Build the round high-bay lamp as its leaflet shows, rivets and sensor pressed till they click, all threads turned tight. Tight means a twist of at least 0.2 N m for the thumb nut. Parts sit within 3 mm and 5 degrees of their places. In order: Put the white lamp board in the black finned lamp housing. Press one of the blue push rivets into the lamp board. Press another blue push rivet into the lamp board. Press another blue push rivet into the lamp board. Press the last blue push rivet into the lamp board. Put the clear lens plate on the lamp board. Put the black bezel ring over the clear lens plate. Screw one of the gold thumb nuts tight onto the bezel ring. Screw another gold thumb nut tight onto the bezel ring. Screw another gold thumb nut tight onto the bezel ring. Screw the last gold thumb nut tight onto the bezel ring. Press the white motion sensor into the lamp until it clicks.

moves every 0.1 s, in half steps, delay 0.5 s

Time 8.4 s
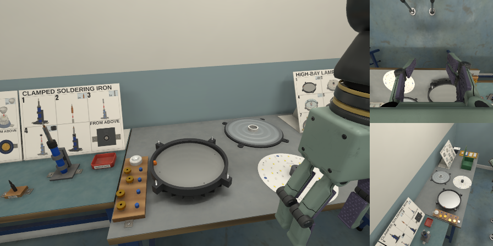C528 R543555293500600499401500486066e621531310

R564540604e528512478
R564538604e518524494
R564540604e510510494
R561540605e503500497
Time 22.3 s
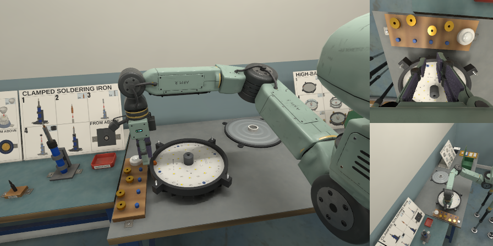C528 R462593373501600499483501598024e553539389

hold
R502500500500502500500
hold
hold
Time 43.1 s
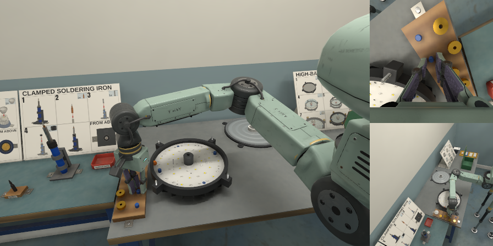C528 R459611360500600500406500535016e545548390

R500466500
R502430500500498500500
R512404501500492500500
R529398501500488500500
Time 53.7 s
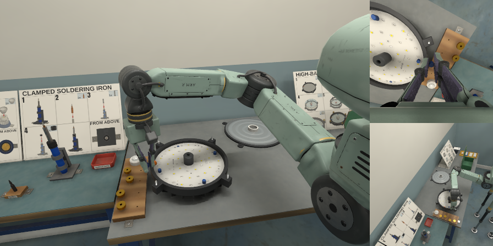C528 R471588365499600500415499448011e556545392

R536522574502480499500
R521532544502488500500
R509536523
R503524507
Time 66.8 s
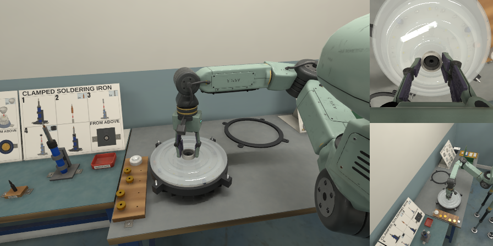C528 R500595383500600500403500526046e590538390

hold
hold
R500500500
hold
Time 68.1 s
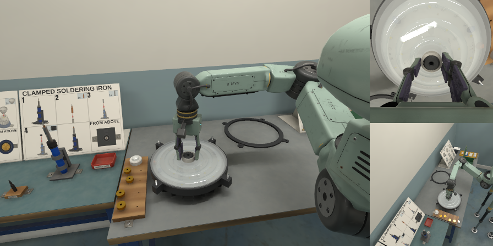C528 R500598383500600500403500526047e590539391

R514454526500504500500
R535464562500508500500
R556486595500510500500
R566500612500512500500
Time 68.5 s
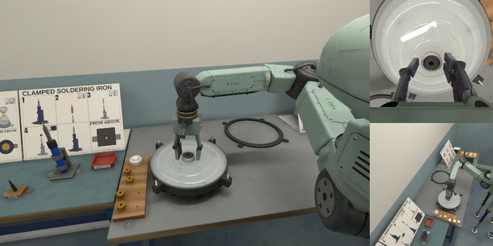C528 R500598383500600500403500526058e590539391

R569502617500514498500
R566500612500512498500
R566500614500512500500
R567502616502514500500
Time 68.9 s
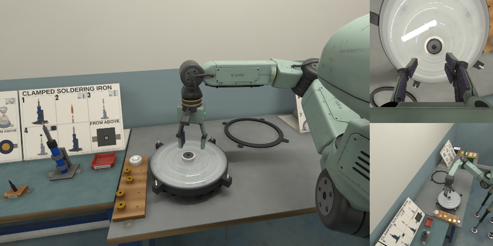C528 R505591393500600500405500530064e594537389

R566502614502514499500
R566500614502512499500
R565500616502512499500
R565502616502512500500
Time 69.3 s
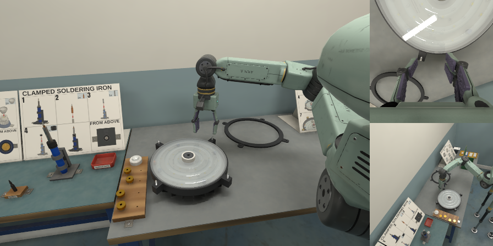C528 R520591418500600499408500539064e604541387

R562502611502512500500
R563512609502512499500
R558526604502512499500
R538550573502512499500
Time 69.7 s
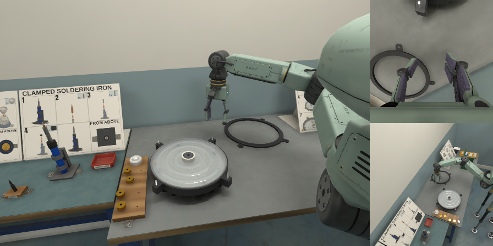C528 R535591443500600499412500548064e605544388

R521568542504510499500
R506564518
R501548506502502499500
R498526501
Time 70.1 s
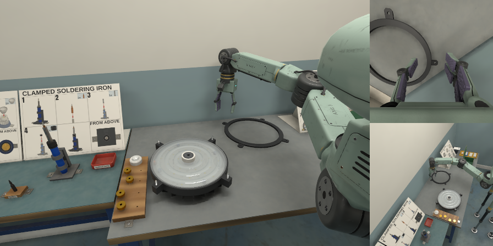C528 R549593467499600498417500556064e597547391

hold
hold
hold
R500500500
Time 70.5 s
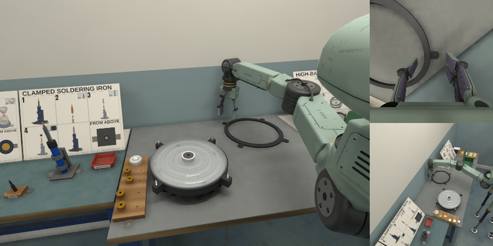C528 R553605475499600499420500561064e591554394

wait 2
R502520500499500498500
R502540500
R500544500499500498500
R500532500
R500516500
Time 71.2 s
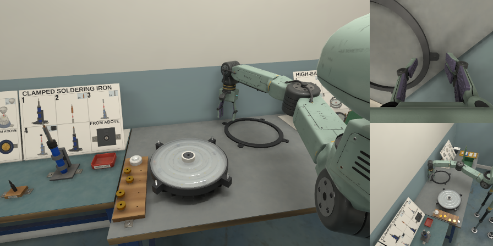C528 R553607475500600500421500561064e592555394

hold
R500500500
R500500500500500500467
hold
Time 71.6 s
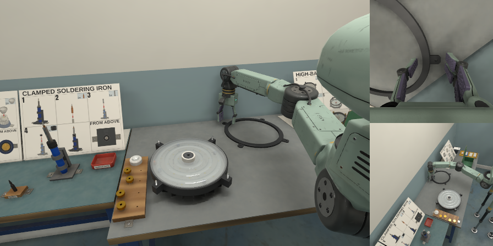C528 R553614475502600499421502561064e592558395

hold
hold
hold
hold
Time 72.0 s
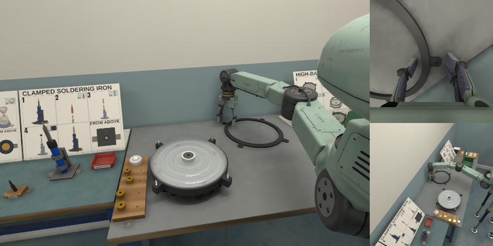C528 R553616475502600499421502561064e592559395

hold
hold
R502490499501500502500
R502476499504500507500
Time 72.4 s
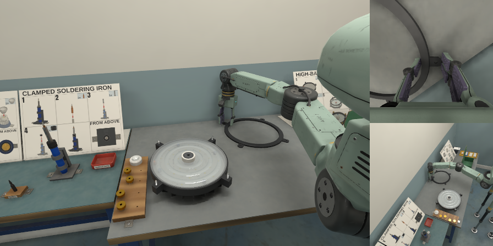C528 R553616475501600499421502561045e592559395

R505450497511500515500
R508430494516500520500
R515414489519500525500
R520404484522500530500
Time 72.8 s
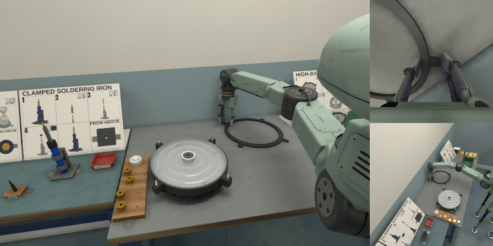C528 R553616475501600499421502561045e592559395

R526404477522500530500
R532406477522500530500
R533418475518500527500
R530434476515500522500
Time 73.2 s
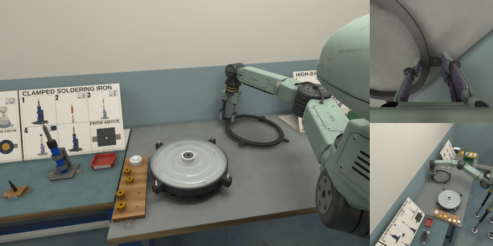C528 R554607475492599507421490561045e602555392

R523452483510500517500
R515470489506500510500
R506486493501500504500
hold
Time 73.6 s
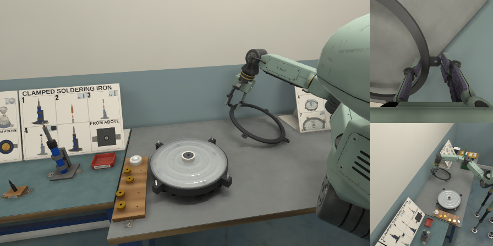C528 R560586471470592524427462556045e623552381

hold
hold
R500482500
R500462500
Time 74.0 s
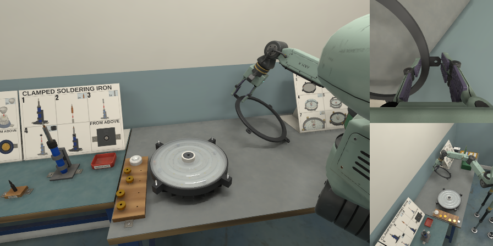C528 R565576467459585532433448552045e633553373

R502442500
R502424499
R499406498499500496500
R492396492
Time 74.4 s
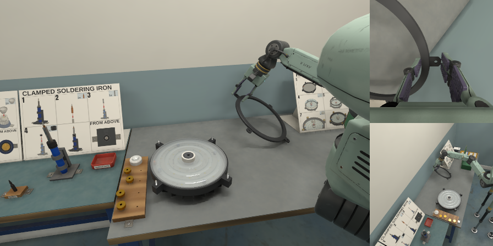C528 R565575466458585532433447552045e634553373

R464406469
R437428444500502498500
R416460427
R407486416499500498500
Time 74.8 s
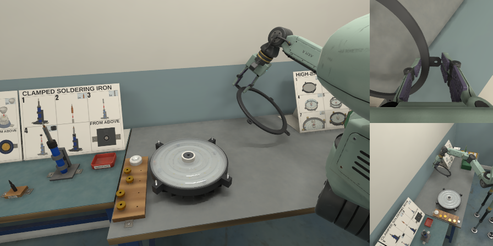C528 R565562466458585532433447552045e631547373

R405500416e496496501
R401500413e485500511
R401498413e475498517
R403498414499500498500e468500523
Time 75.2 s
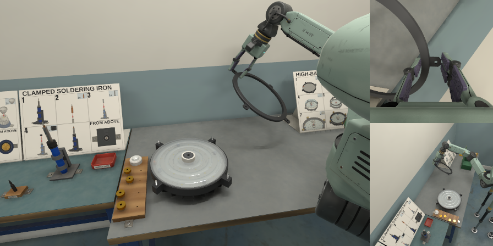C528 R555543458459585533434447553045e626536373

R401498413e458500529
R399500413e447500535
R403498416497500497500e438498535
R403498414e428496536
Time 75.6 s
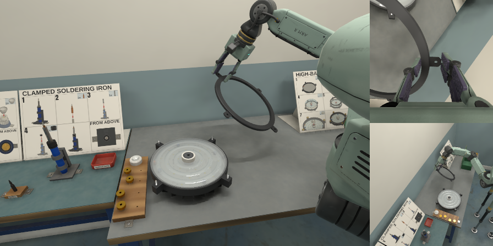C528 R537543442459585534434447553045e625534372

R405498416499500498500e426486528
R406500418e417494530
R420506430e425496523
R435516444e441492513
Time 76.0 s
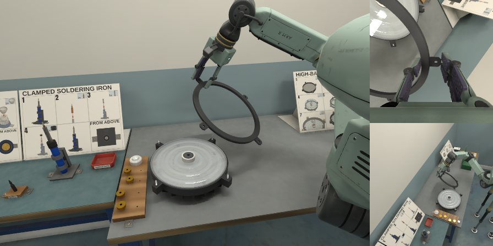C528 R513543421459585534434447554045e617533378

R461526464e470498507
R483528484
R497518495
R500506498
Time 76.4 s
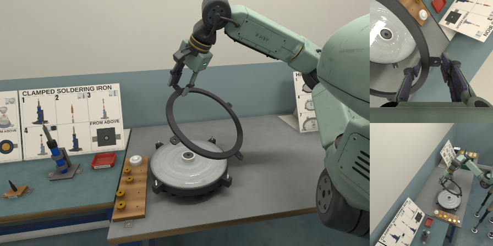C528 R492543403460585534435447555045e600532385

hold
hold
R497504503495502495500
R492514508494502492500
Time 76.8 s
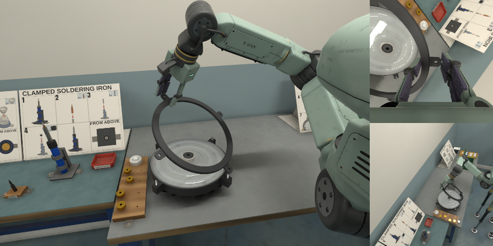C528 R485549396460585534435447554045e592532387

R484528515489500487500
R479542520486500482500
R472556522482500479500
R470568522479500477500
R472576522477500474500
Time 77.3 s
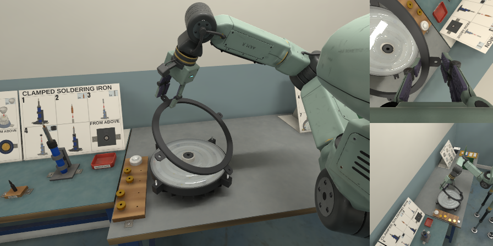C528 R484550396461586533435448555045e591532387

R477578521478500472500
R481580518478500472500
R485578513479500475500
R490570508481502477500
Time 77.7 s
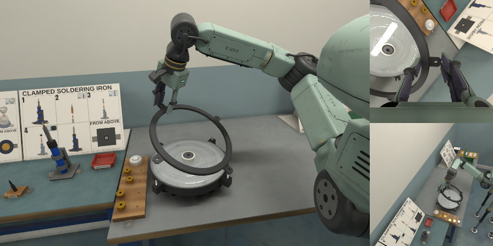C528 R480559400471592525429462559045e583533389

R493556504484502480500
R496536501489500485500
R500522500492500490500
R502510500495500495500
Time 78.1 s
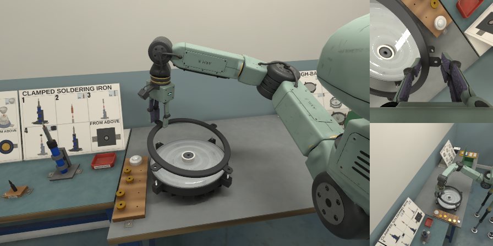C528 R474577405490599508424487563045e568539392

hold
hold
hold
hold
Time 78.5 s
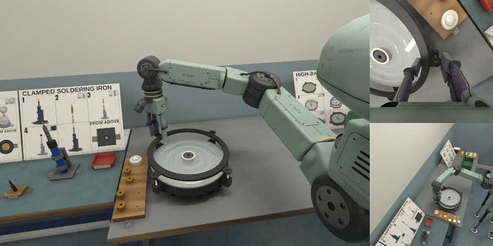C528 R472590407503600498424504564045e558545392

R500504498497500495500
R499508498
R499506498
hold
R502498500
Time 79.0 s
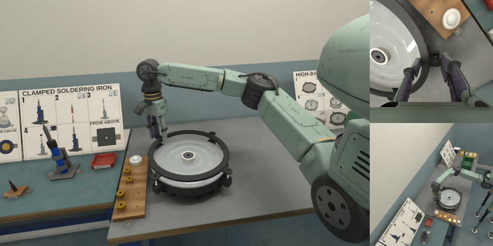C528 R472592407504600496424506564045e557546393

hold
hold
R502500499
R502504499
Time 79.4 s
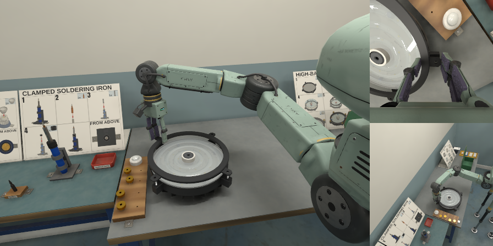C528 R472593407505600496424506564045e557547393

R502506500
R500508500497500495500
R500508500
R500508498
R502510499
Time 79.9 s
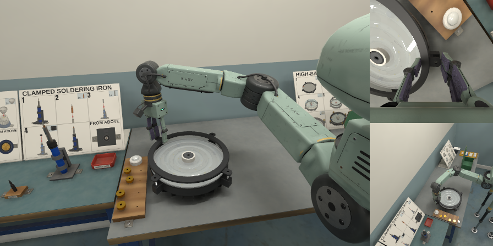C528 R472593407505600496424506564045e557547393

R502510500
R500510500
R500508498
R500506498
